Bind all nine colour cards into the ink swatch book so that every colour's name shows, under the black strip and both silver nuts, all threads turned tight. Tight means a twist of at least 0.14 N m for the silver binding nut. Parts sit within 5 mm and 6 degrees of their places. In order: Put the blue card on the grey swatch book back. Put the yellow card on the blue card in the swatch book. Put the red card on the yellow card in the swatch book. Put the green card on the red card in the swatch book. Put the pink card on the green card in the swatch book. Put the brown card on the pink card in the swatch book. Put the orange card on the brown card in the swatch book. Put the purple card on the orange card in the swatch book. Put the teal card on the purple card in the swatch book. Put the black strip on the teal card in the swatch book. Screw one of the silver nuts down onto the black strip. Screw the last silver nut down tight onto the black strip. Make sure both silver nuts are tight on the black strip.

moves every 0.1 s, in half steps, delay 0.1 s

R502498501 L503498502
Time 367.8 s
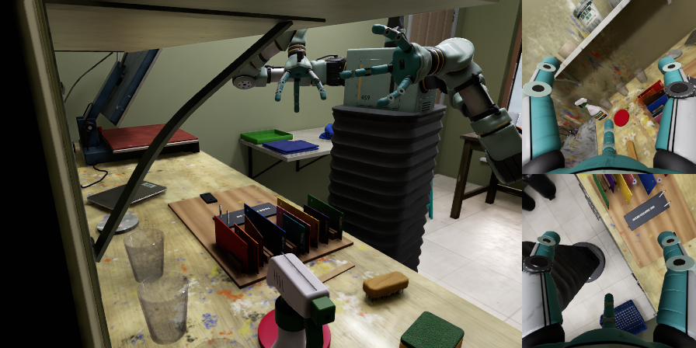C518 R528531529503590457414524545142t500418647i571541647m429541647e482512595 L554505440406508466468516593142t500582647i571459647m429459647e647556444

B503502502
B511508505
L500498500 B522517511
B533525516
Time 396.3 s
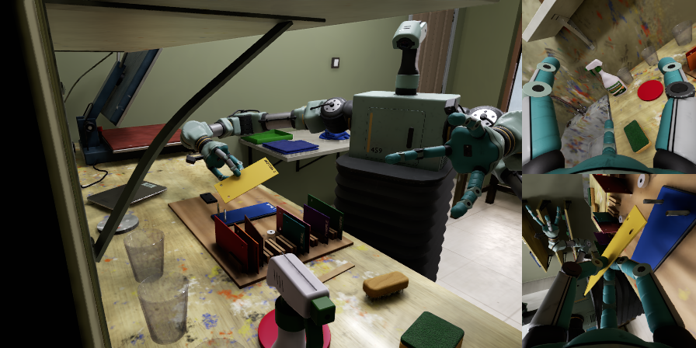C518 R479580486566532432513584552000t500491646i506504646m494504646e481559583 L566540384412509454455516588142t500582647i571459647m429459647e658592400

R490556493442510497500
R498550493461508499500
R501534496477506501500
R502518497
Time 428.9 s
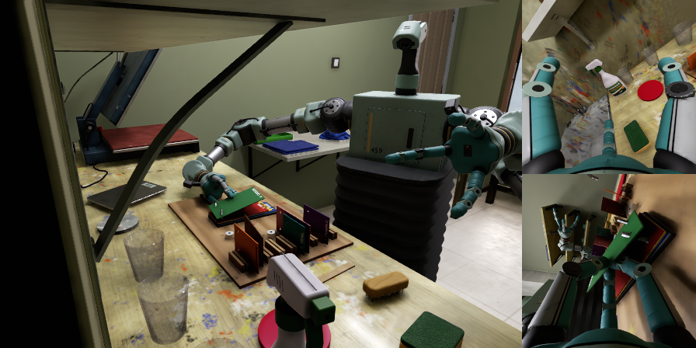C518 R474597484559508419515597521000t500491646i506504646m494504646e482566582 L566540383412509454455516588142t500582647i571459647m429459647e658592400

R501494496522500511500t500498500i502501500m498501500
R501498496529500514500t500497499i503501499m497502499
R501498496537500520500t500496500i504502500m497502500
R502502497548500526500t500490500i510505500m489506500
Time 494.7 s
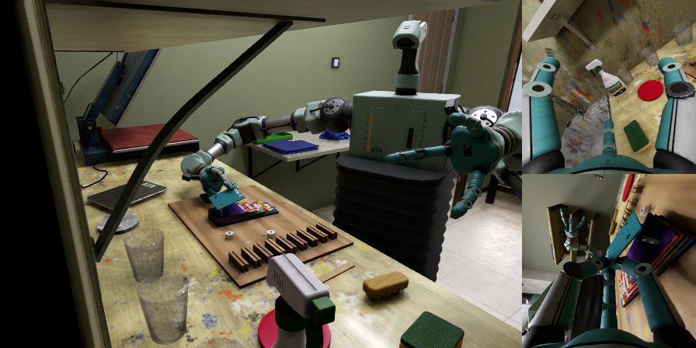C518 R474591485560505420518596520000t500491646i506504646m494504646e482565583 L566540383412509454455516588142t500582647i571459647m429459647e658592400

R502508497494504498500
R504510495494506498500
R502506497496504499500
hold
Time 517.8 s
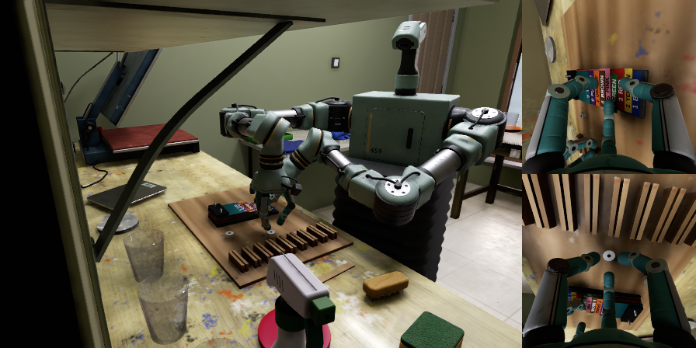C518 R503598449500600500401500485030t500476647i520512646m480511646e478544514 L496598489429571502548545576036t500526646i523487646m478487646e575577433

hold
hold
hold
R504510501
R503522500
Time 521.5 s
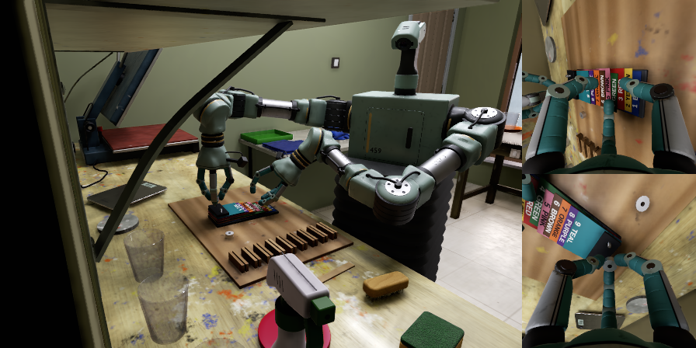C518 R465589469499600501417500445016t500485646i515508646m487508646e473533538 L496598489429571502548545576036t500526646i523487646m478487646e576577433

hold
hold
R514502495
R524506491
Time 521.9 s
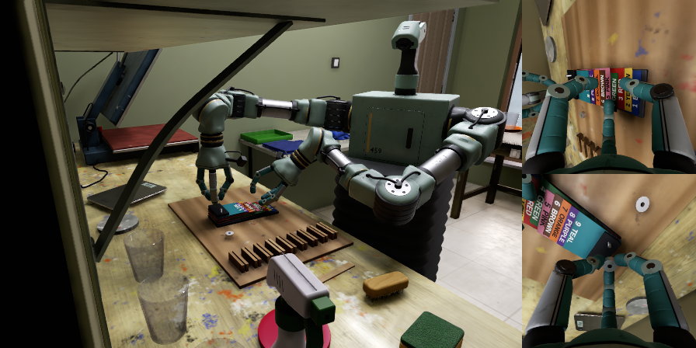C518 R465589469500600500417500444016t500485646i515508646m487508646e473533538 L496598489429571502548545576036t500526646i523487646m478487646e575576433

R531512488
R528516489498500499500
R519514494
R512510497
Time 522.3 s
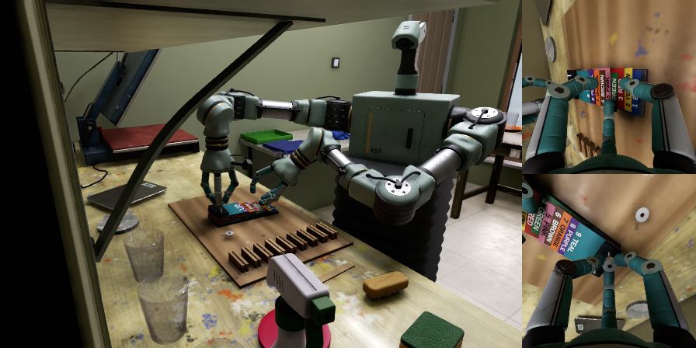C518 R468592467500600500417500444016t500485646i515508646m487508646e473534537 L496598489429571502548545576036t500526646i523487646m478487646e575576433

R506504499
hold
hold
hold
R503498502
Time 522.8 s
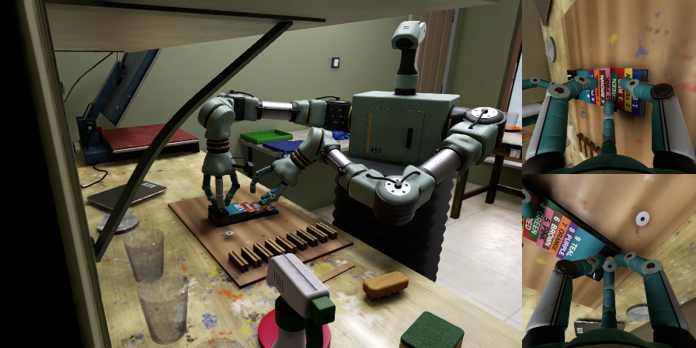C518 R469593466501600500417500445016t500485646i515508646m487508646e473536537 L496598489429571502548545576036t500526646i523487646m478487646e575576433

R503502502
R503506502
R502508501
R503508500
R503510500
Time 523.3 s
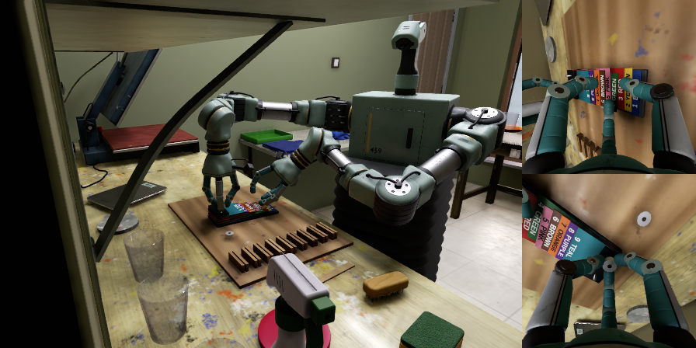C518 R469594467501600500417500444016t500485646i515508646m487508645e473536537 L496598489429571502548545576036t500526646i523487646m478487646e575576433

R503496500i488495494m509495495
hold
hold
hold
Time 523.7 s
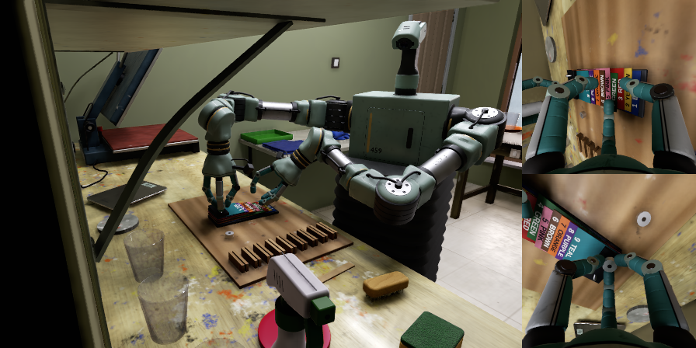C518 R469594467501600500417500445016t500485646i515509646m486508645e473536537 L496598489429571502548545576036t500526646i523487646m478487646e575577433

hold
hold
hold
R503496502
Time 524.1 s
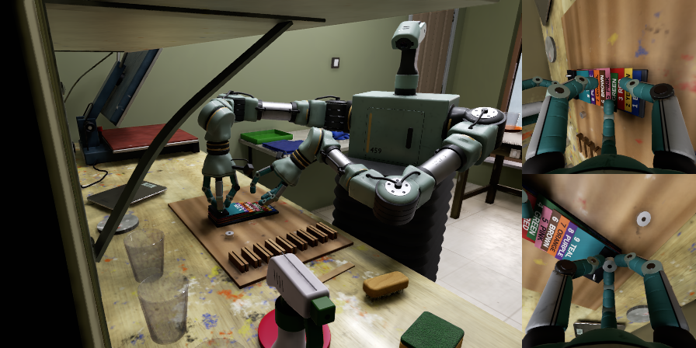C518 R469594467501600500417500444016t500485646i514509646m486508645e473536537 L496598489429571502548545576036t500526646i523487646m478487646e575577433

R503498502500500503500
Ri489493494
R503500502
R504500501
R504502501
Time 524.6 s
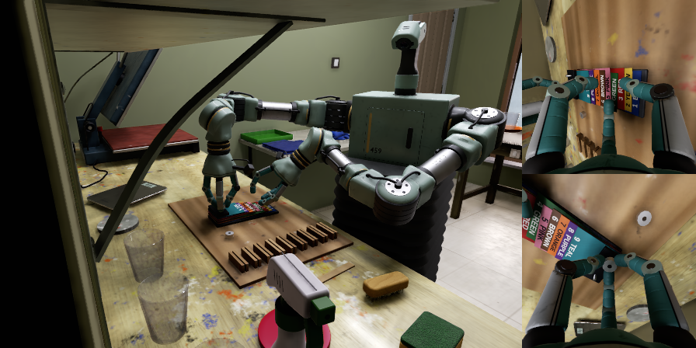C518 R469594467500600500417500444016t500485646i515509646m486508645e473536537 L496598489429571502548545576036t500526646i523487646m478487646e575576433

R503504500
R503504500
hold
hold
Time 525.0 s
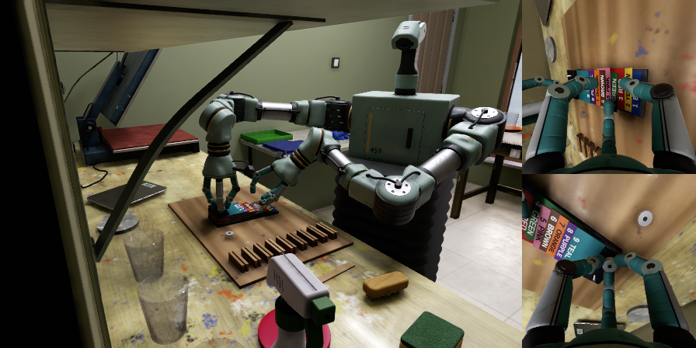C518 R469595467500600500417500445016t500485646i515509646m486508645e473537537 L496598489429571502548545576036t500526646i523487646m478487646e575576433

hold
hold
L503502500
Rm510496496 L501514498
L502522497
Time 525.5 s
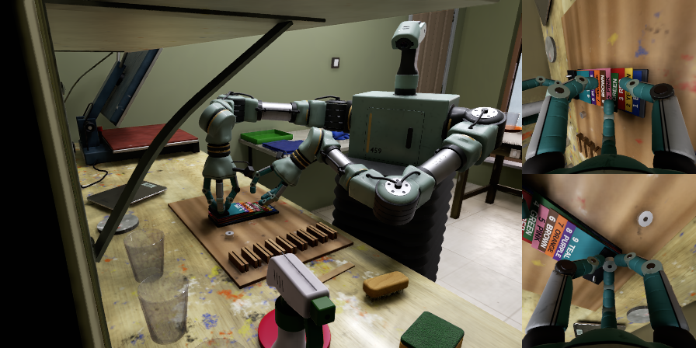C518 R469595467500600500417500444016t500485646i515509646m486508645e473537537 L496598489429571502548545576036t500526646i523487646m478487646e575577433

L502526497
L504522498
L503518500
L503516500t500504502m498501501
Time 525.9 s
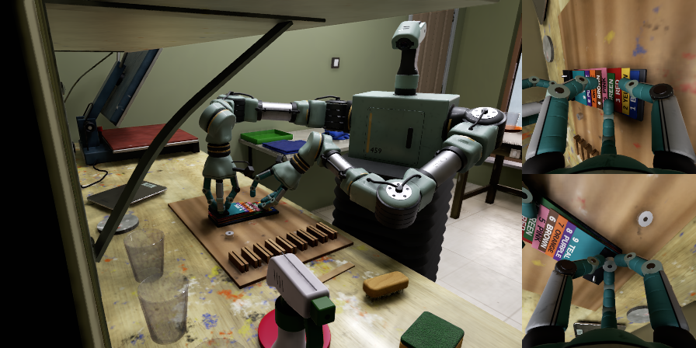C518 R469595467499600500417500445016t500485646i515509646m486508646e473537537 L496601489429570503547545576034t500524645i523487646m479486646e577579433

Lm497502501
Lt500507503m495502501
L501514496500498497500t500509504m495503502
Lt500510504m494503502
Lt500511504m493503502
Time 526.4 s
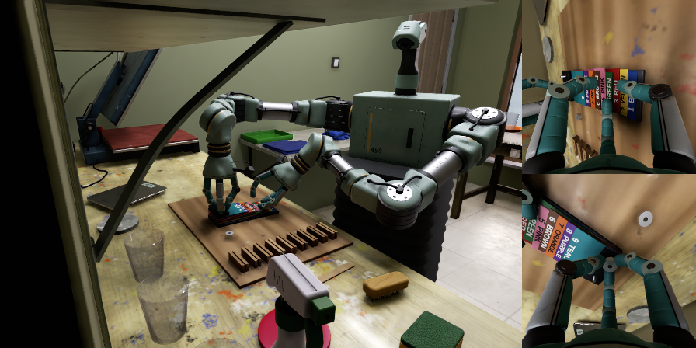C518 R469595467499600500417500445016t500485646i514509646m486509646e473537537 L496601489429570503547545576032t500521644i523487646m481485646e577580433

R502496501500502500500i488492493m511494494 Lt500512504m492504502
R502496501500514500500 L501516498498500499500t500513505m491504502
R502498501500530500500t500508496m512494494 L501518498t500513505
R503498500500566500500 Lt500514505m490504502
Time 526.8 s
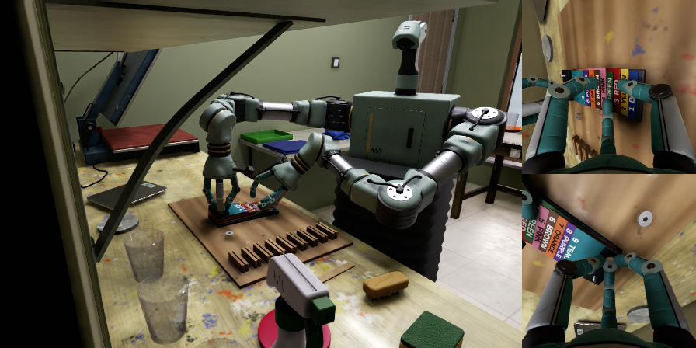C518 R469595467499600500416500446016t500485646i515509646m486508646e473537537 L496601489429570503547544576032t500522645i523487646m481486646e577580433

R503498500500606500500i487493493m511494494 Lt500515505m490503502
R503498500500636500500 L501518498t500516505m489503502
R502498501500650500500 Lt500517505
R502498501500656500500 Lt500517505m488503502
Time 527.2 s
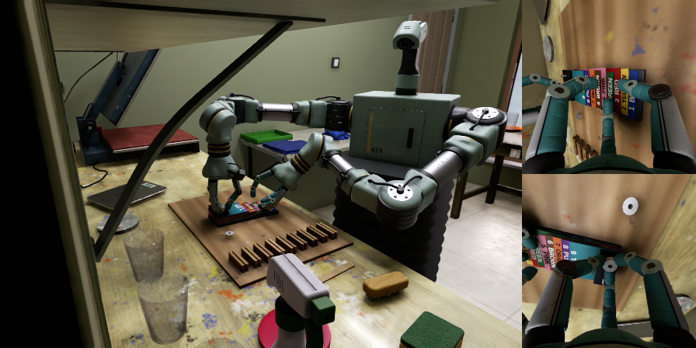C518 R469595467500600500401500490016t500485646i515508646m487509646e473539537 L496601489429570503547545576033t500523645i523487646m480486646e577580433

R502496501500658500500 Lt500518504
R502498501500658500500e499532492 L500518500t500518504m488503502
R502498501500658500500 Lt500519505m487503503
R502498501500658500500i486494493m509494495 L502516501t500519505
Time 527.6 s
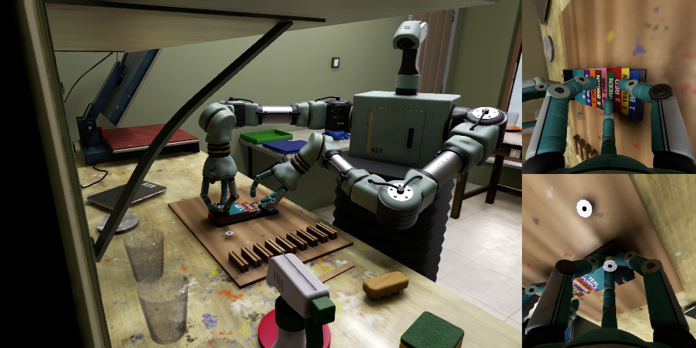C518 R469595467500600500427500568016t500485646i515508646m487508645e473542537 L496601489428570503547545576034t500524646i523487646m479487646e577580433

R502496501500658500500 Lt500519505m487502503
R502496501500658500500 L502518501m487502502
R502498501500658500500 Lm487502502
R502498501500658500500e503534490 L502518501
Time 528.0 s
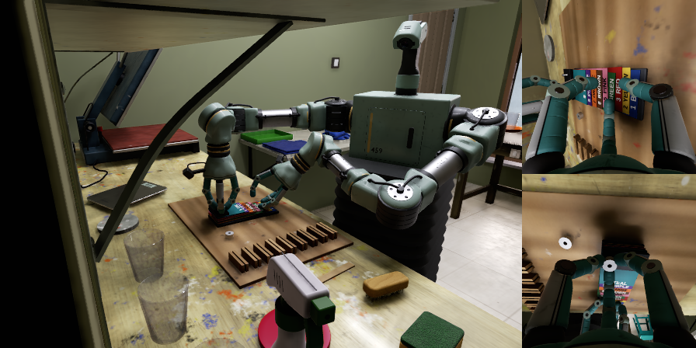C518 R469595467501600500504500600016t500485646i515508646m487508645e473547536 L496600489429570503547545576035t500525646i523487646m478487646e577579433

R503498502500658500500 L502516501t500518504m487502503
R503498502500658500500
R503498502501656498500t501510495i486495493
R503498502501654498500
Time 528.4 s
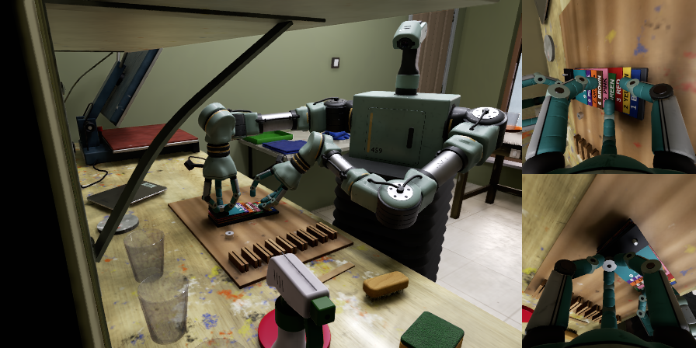C518 R469596467500600499578500562016t500484646i515508646m487507645e473552535 L496600489429570502547545576036t500526646i523487646m477488646e577579433

R503498502501654498500 Lt500516503
R503498502500652500500e503516490
R504498501500650500500e501504496 L503516502m487500502
R504496501500650500500e500496497 Lt500515503
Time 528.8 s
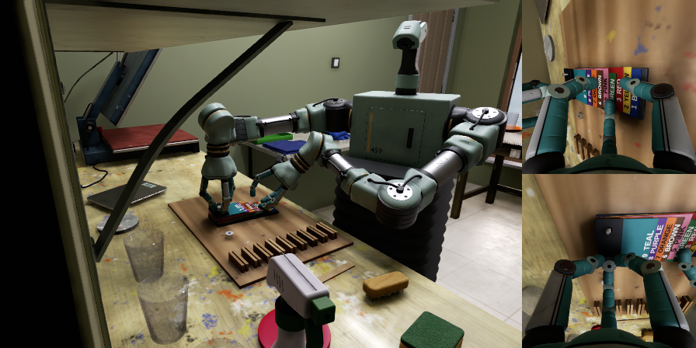C518 R469596467500600499598500483016t500484646i514508645m486507646e474557535 L496600489429570502547545576036t500527646i523487646m477488646e577579433

R504496501501650498500 Lm487500503
R504496501500650500500e500498493 Lt500514503m487499503
R504498501500650500500e500498493
R504496501500650500500e500494497
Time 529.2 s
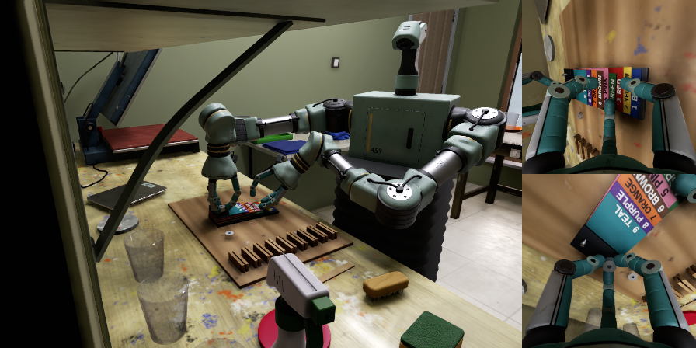C518 R469596467500600499554499416016t500485646i514509645m486507646e474557534 L496600489429570502547545576037t500527646i523487646m477488646e577579433

R504496501500650500500t501509496i489494494m512495495 Lt500513503
R503496500500632500500 Lt500512504m488498504
R504498498500590500500
R504498498500548500500
